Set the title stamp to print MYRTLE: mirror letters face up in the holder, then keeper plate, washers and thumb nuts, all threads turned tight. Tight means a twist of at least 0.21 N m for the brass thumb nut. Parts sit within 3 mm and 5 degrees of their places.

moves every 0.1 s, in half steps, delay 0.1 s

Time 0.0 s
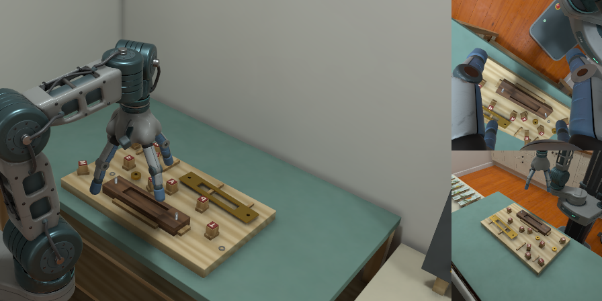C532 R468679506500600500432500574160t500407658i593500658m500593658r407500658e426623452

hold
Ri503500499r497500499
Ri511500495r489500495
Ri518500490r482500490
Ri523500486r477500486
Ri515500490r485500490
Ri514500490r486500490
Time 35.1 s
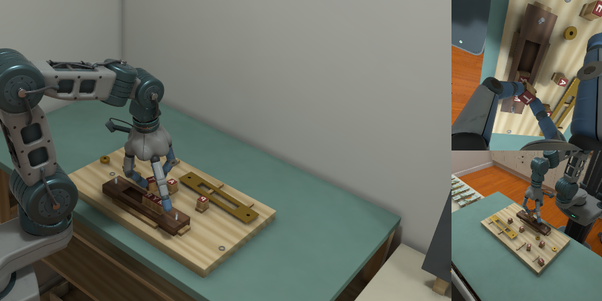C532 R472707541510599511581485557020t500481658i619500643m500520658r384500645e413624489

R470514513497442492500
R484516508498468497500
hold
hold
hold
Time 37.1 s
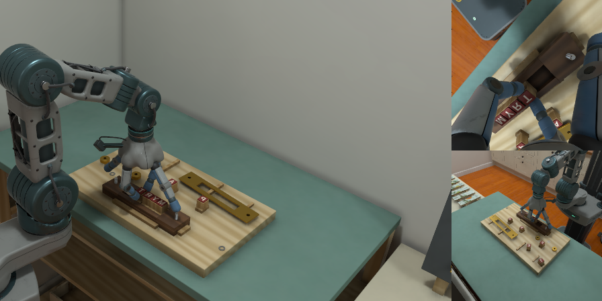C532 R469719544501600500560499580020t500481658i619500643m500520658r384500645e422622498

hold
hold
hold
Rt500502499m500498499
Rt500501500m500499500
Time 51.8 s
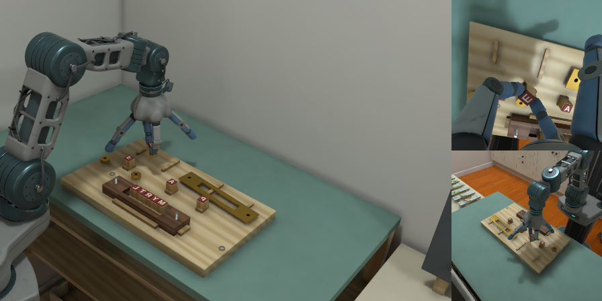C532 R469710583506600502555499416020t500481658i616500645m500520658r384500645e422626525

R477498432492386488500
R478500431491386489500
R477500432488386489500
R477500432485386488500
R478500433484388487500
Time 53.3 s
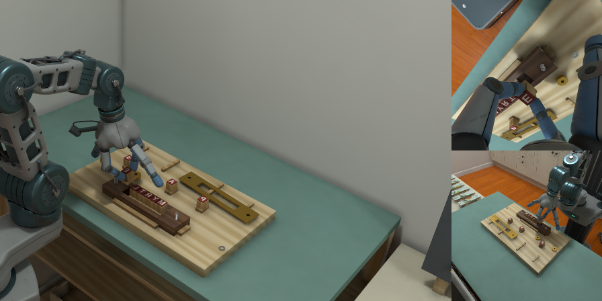C532 R458710551520598505561484578020t500481658i616500645m500520658r384500645e409624490

R498528501499500498500
R502518499
R503510498
R504506495
hold
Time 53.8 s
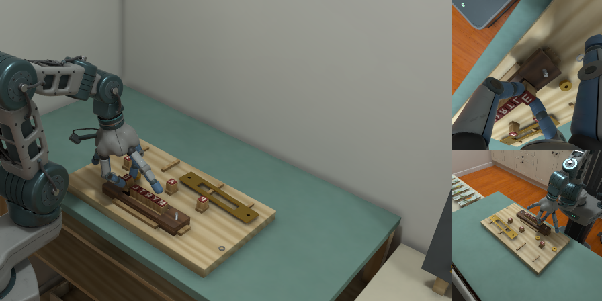C532 R458715551521598504561484578020t500481658i616500645m500520658r384500645e410624492

R503504498
R502506499
R500508500
R498506497501500502500
R498504497501500504500
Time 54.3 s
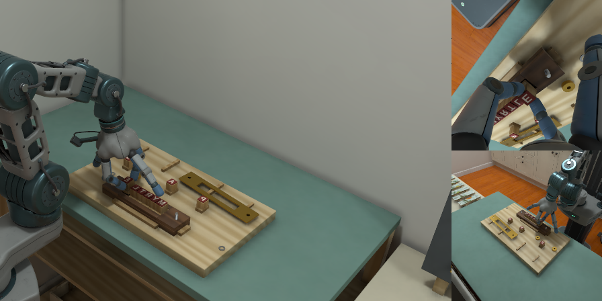C532 R459717550520598505561484578020t500481658i616500645m500520658r384500645e410624492

R502504499497500509500
R504506502492500513500
R505508504490500514500
R505508504490498514500
R507506503493498512500
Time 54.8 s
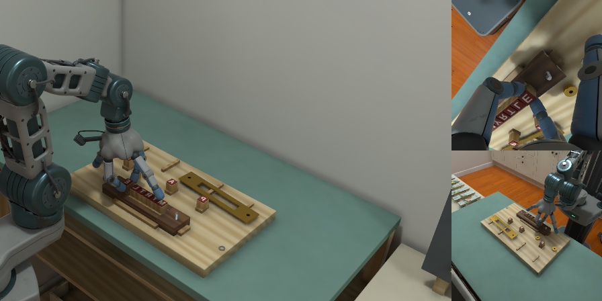C532 R459718551511599499562494578020t500481658i616500645m500520658r384500645e415623498

R506506501494500509500
hold
hold
R500500500
hold
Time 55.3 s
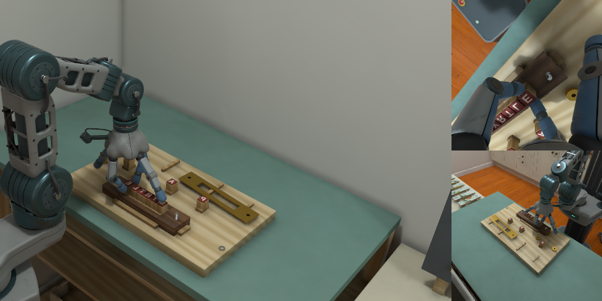C532 R460719551506600496561500579020t500481658i616500645m500520658r384500645e418622501

hold
Rt500501499m500498499
Rt500500501m500501500
Rt500498500m500502500
Rt500496500m500504500
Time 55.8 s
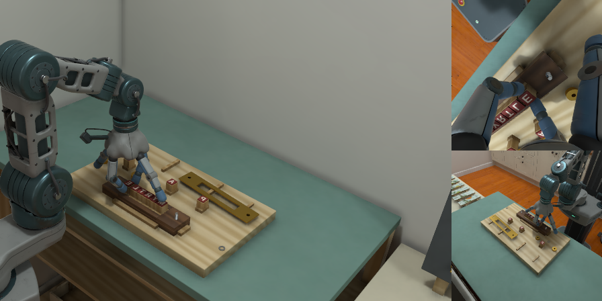C532 R460719551506600496561500579021t500481658i616500645m500521658r384500645e418622501

Rt500494500i502500498m500505500r498500498
Rt500495500i505500496r495500496
Ri506500495m500502500r494500495
Ri505500495r495500496
R500496500i503500497r496500497
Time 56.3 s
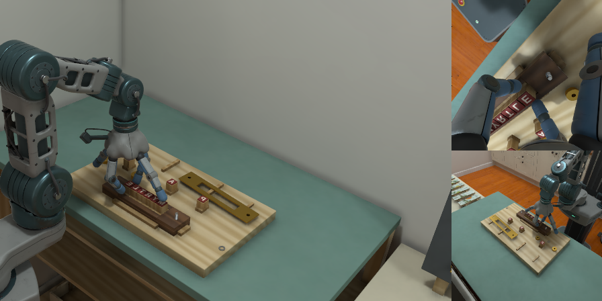C532 R460719551506600496561500579032t500475658i621500641m500526658r380500641e418622501

R500490500i502500498r497500498
R500478500
R500466500
R500464500
R500474500
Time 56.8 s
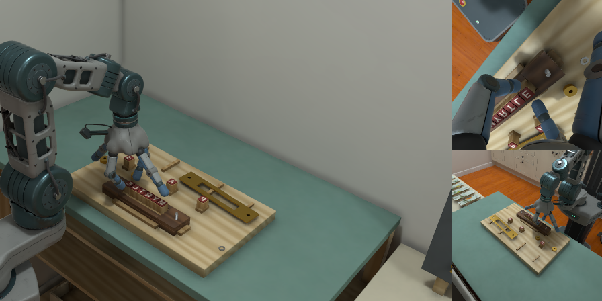C532 R460714551506600496561499579032t500474658i624500638m500526658r376500638e416623499

R500486500
R500494500
hold
hold
hold
Rt500497501i499500501m500503501r501500501
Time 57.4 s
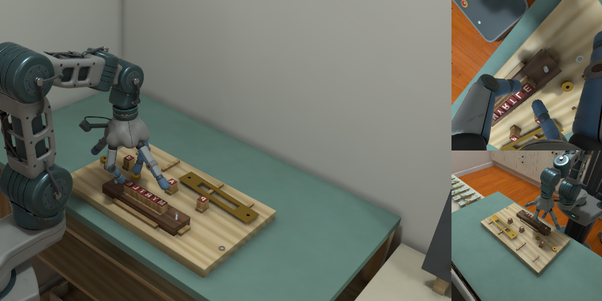C532 R460711551506600496561500579032t500474658i624500638m500526658r376500638e416623498

Rt500481505i492500507m500519505r508500507
Rt500458506i481500514m500544506r519500514
Rt500444501i474500517m500558500r526500517
Rt500455495i477500513m500550495r523500513
Rt500472493m500531493
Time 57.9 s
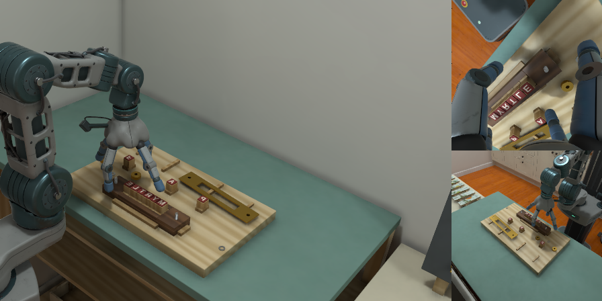C532 R460711551506600496561500579142t500419662i601500654m500580662r399500655e416623498

Ri493500503
Rr503500501
hold
R508500502501504502500t500512500i487500500m500489500r513500500
R522500505501510502500
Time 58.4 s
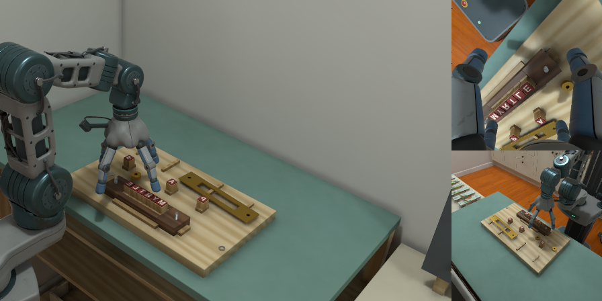C532 R460711551506600496562500578160t500410658i591500658m500591658r409500658e416623499

R549502509503522501500t500511500i489500500m500489500r511500500
R578502513504534502500t500510499i489500499m500490499r511500499
R600504518504544502500t500511500i489500500m500490500r511500500
R612504522506550501500t500511500i489500500m500489500r511500500
R615504522507552503500t500512500i488500500m500489500r512500500
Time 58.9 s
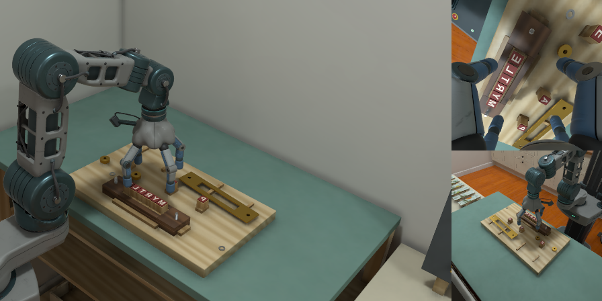C532 R481712555503600497584499554125t500429658i572500658m500573658r428500658e430624509

R617502521507552503500t500511500i488500500m500489500r512500500
R616504520504550502500t500511500i488500500m500489500r511500500
R610504521504548502500t500505500i489500500m500489500r511500500
R589504518504540502500t500505500i495500500m500491500r505500500
R563502512503528501500i496500500m500496500r505500500
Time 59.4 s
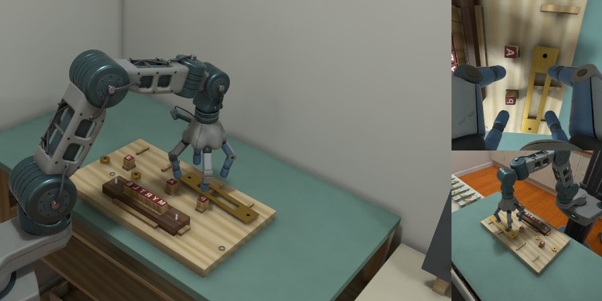C532 R509712560498600500599502513096t500442658i557500658m500558658r443500658e453634519

R535500506502514499500t500501500r502500500
R512500504502506499500t500502500i495500500m500497500r504500500
R503500501i497500500
R500498500502500499500t500503499i497500499m500496499r503500499
Rt500501500i501500500m500500499r499500500
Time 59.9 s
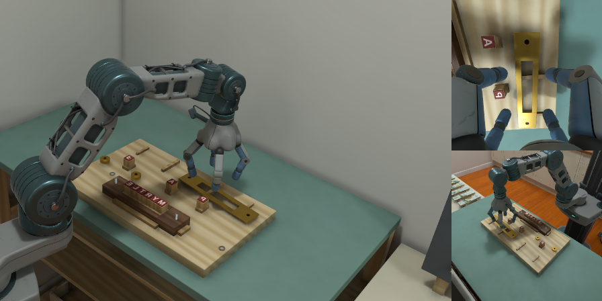C532 R514712561498600501600502506089t500446657i553500657m500554658r447500658e456636520

Rm500501500
R502500499i499500500m500499500r501500500
R514504488t500503500i496500500m500496500r504500500
R528506477i497500500m500496500r503500500
R535508470499500498500i497500500m500497500r503500500
R532506472i499500500m500499500r501500500
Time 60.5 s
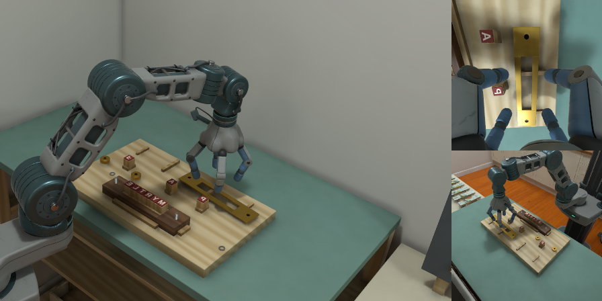C532 R518713558498600501600501507083t500449658i551500657m500551657r449500658e459637518

R518504483
hold
hold
hold
hold
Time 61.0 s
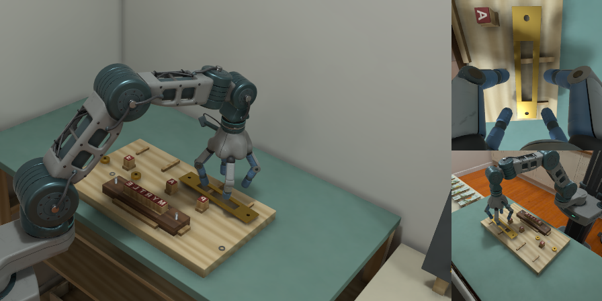C532 R521714555499600501600501507082t500449658i550500657m500550657r450500658e460638517

R486500512t500496500i504500500m500504500r496500500
R472500523502500499500
R465498530t500497500i504500500
R470498527
R482500517
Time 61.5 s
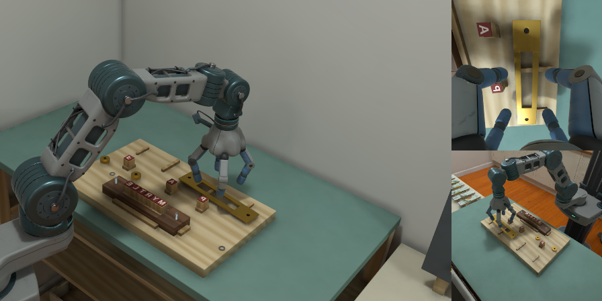C532 R515714559500600502600500507089t500446658i554500657m500554657r446500658e456636519

hold
hold
hold
R498512501
R498524501
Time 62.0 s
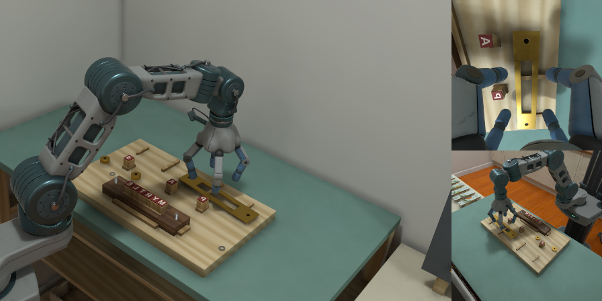C532 R514715561500600502600500507089t500446658i554500657m500554657r446500658e456636520

R498536501
R500542500
R500538500
R499530498
R499518498
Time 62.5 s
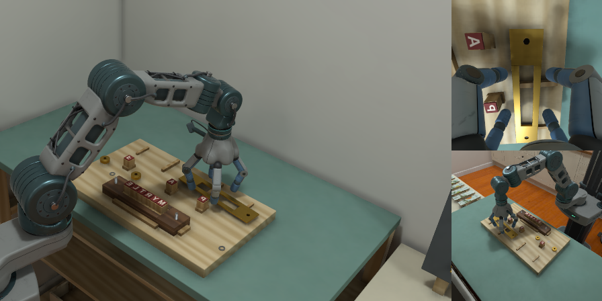C532 R514724561499600501600500507089t500446658i554500657m500554657r446500658e457638521

R500510500t500506500i494500500m500494500r506500500
Rt500512500i488500500m500488500r512500500
Rt500512500i488500500m500488500r512500500
Rt500512500i488500500m500488500r512500500
Rt500501500i499500500m500499500r501500500
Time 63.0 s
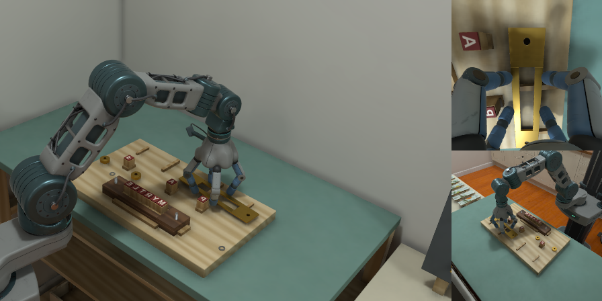C532 R514725561500600502600500507068t500457658i544500658m500544658r456500658e457638521

Rt500504498i493500498m500493498r507500498
Rt500507498i489500497m500490497r510500497
Rm500490498
Rt500507499i491500498m500492498r509500498
Rt500506499i491500498m500491498r509500498
Rt500507498i490500497m500490497r511500497
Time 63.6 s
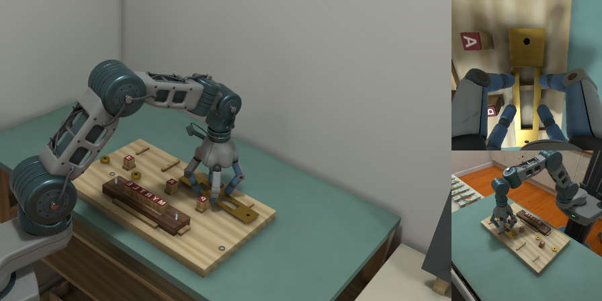C532 R514725561500600502600500507059t500461657i539500657m500539657r461500657e457638521

Rt500508498i488500497m500488497r512500497
Ri487500497m500487497r513500497
Rt500509498i486500496m500486496r515500496
R500500500t500510497i484500495m500484495r516500495
R500494500
R496478498t500512496i482500494m500482494r518500494
R489458495502500499500i481500494m500481494r520500494
R475448490503500498500t500513496i479500493m500479493r521500493
R456446484507498496500t500514495i478500492m500478492r522500492
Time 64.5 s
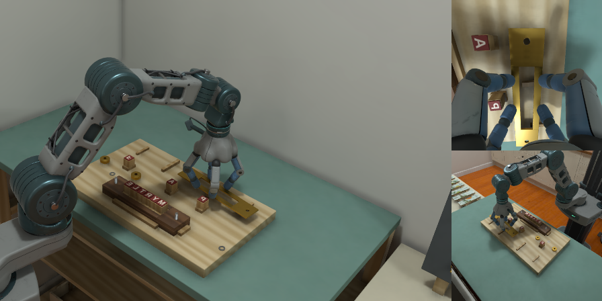C532 R511718560500600503600500507059t500461657i539500657m500539657r461500657e454634518

R437456477507498493500
R419470467509498492500t500516495i476500491m500476491r524500491
R408486465511496491500i475500490m500475490r526500490
R405494464511496491500t500517494i473500490m500473490r527500490
R404496463511496491500t500518494i472500489m500472489r528500489
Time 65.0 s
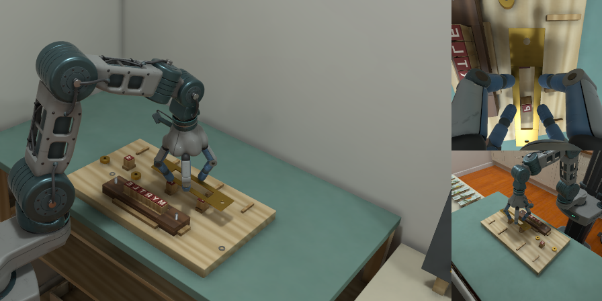C532 R490712553509599512599490509059t500461657i539500657m500539657r461500657e429623505

R404498463511496491500t500519493i471500488m500471488r529500488
R410498466509496492500t500520493i470500488m500470488r530500488
R424498471507496493500i469500487m500469487r531500487
R442500478506498494500t500521492i468500486m500468486r532500486
R461500485503498498500t500522491i467500485m500467485r533500485
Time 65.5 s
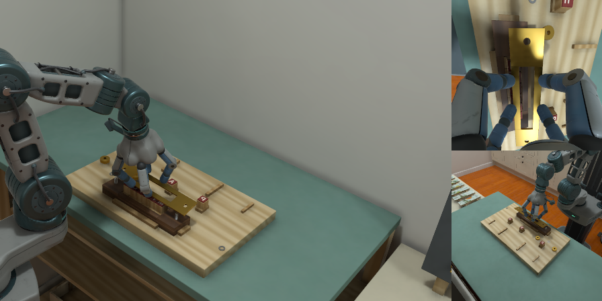C532 R469712545517596521598481511059t500461657i539500657m500539657r461500657e404625490

R478498493502498499500t500523491i466500484m500465484r535500484
Rt500524491i464500484
Ri464500483m500464483r536500483
hold
hold
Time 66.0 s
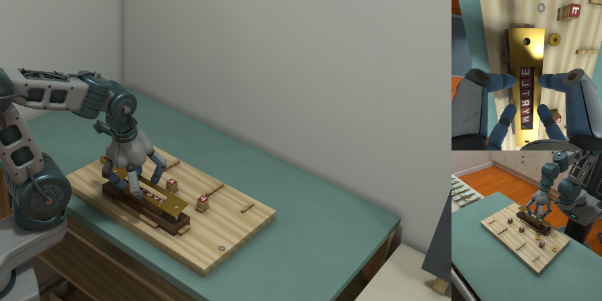C532 R466712544517596522597480511059t500461657i539500657m500539657r461500657e401626488

R502506499
R502516499497502499500
R500516500
R498510501
R499504498
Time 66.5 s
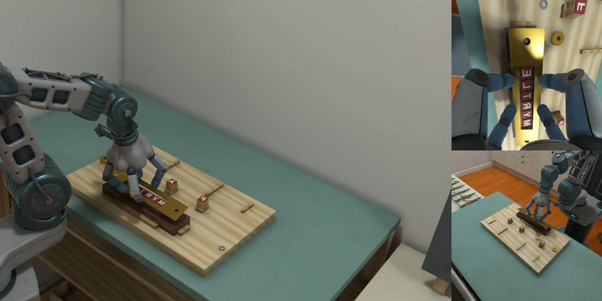C532 R466715544517596521597480511059t500461657i539500657m500539657r461500657e402625490

R502502499
R504500502
R504498507495500503500
R504498507486500512500
R505500508476500518500
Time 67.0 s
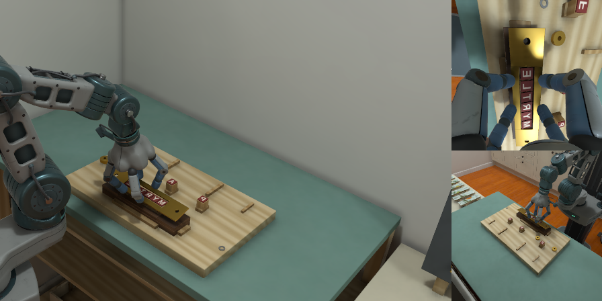C532 R467716545513598517598485512059t500461657i539500657m500539657r461500657e406624493

R505502508473500520500
R505502508474500519500
R502500503485500510500
R499500498
R498502497
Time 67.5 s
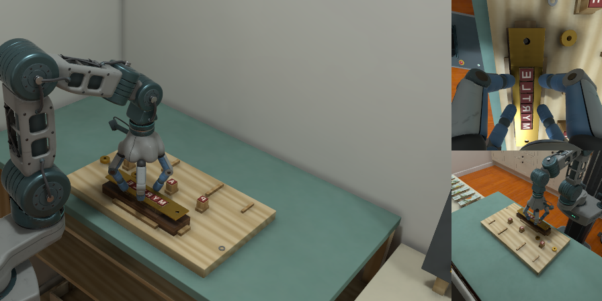C532 R468716545501600500599499513059t500461657i539500657m500539657r461500657e417622502

R499506498500500500500
hold
R500500500
hold
hold
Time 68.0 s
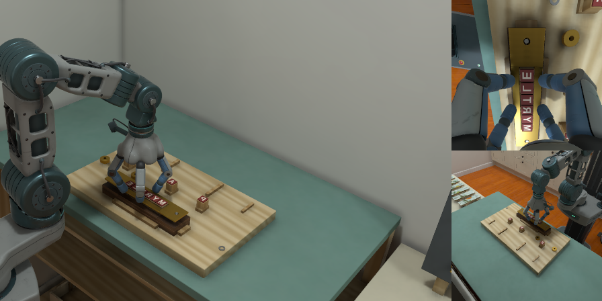C532 R467717545500600500599500513059t500461657i539500657m500539657r461500657e417622502

R500504500
R500510500
R500512500
R500512500
R500508500
R500506500
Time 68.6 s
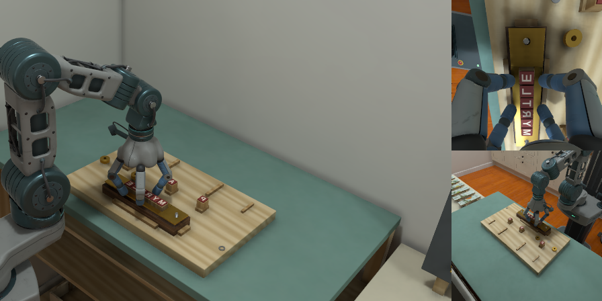C532 R468720545500600500599500513059t500461657i539500657m500539657r461500657e419623503

Rt500517494i473500489m500473489r527500489
Rt500503498i492500497m500492497r507500497
Rt500493500i507500500m500507500r493500500
Rt500491501i509500501m500509501r491500501
Rt500490502i511500501m500510501r490500501
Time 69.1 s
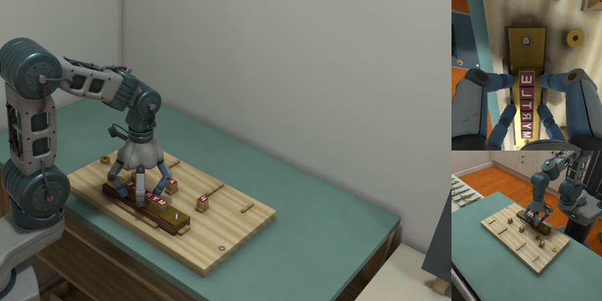C532 R468721545501600500599499513063t500458656i541500656m500541657r459500657e419622504

Rt500496501i505500501m500505501r494500501
Rr498500500
Rt500495500i506500500m500506500r494500500
R499492498t500494500m500507500r494500500
R499482498
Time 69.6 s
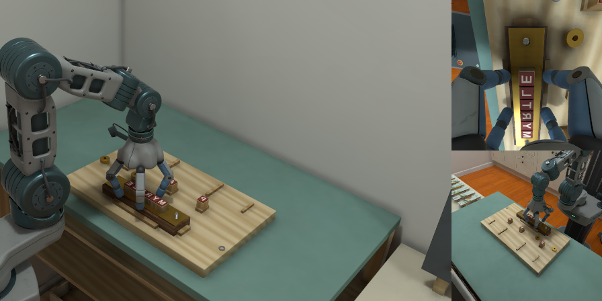C532 R467720545501600500599499513085t500448658i552500658m500552658r448500658e418622503

R500470500i503500500r497500500
R500462500
R501466502
R500476500
hold
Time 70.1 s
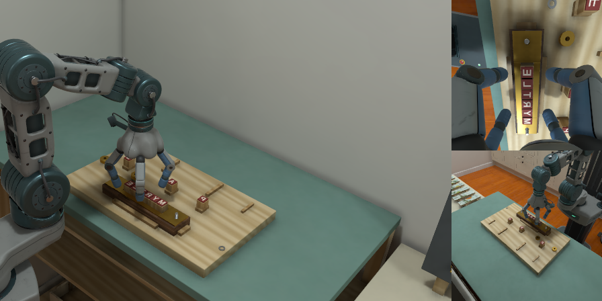C532 R467712545501600500599499513090t500446658i554500657m500555658r446500658e416622501

hold
R500500500
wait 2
Rt500498500i504500501m500502500r496500501
Rt500488502i518500501m500512502r484500501
Rt500474503i538500498m500525503r462500499
Rt500467500i557500486m500532500r442500486
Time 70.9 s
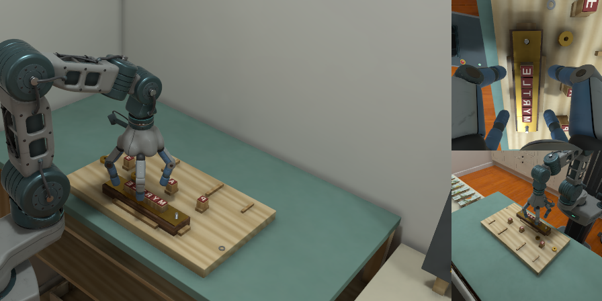C532 R467712545501600500599499513113t500433660i571500659m500565660r430500659e416622501

Ri547500484m500528497r452500484
Rt500485497i529500486r472500486
Ri513500491m500508498r486500490
Rt500497499i507500495r491500492
Ri505500496r493500494
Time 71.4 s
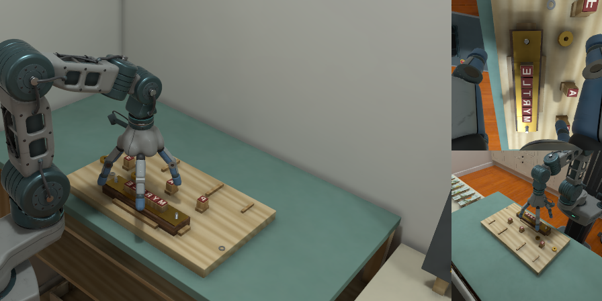C532 R467712545501600500599499513160t500406658i619500642m500593657r381500642e416622501

R498500501t500512500i505500496m500487500r495500496
R494500506500502500500m500487500
R490500514500506500500t500511500m500488500
R482500524500510500500t500511500m500489500
R478500531500512500500t500511500m500489500
